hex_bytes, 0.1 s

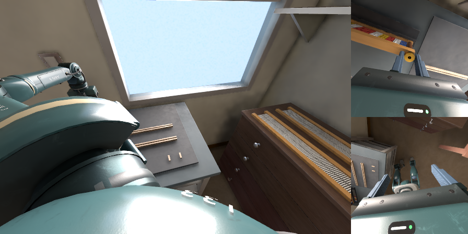R 364 75 56, 0 100 0, 68 0 -73, 110. L -455 397 509, 0 100 0, 95 0 32, 29. Base. Head 47 42. Camera 547, 0 67 74, 100 0 0

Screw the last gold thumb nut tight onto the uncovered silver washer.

800800800800800800000800800800800800800B04800800800800800
